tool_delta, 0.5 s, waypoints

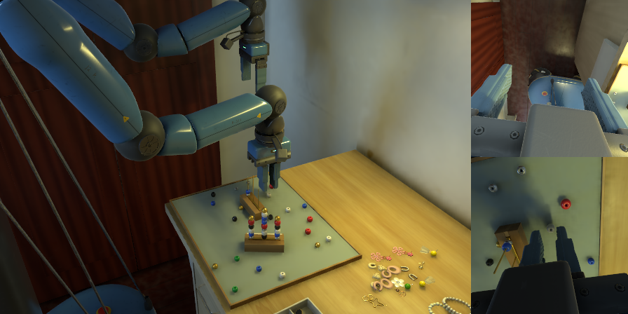R 64 643 942, -1 100 0, 91 1 42, 20. L 38 499 1266, 0 100 0, 37 0 -93, 94. Base. Camera 695, -1 51 86, 100 3 0

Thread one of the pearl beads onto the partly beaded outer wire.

R500502529499500500500 L499500500 B500500500
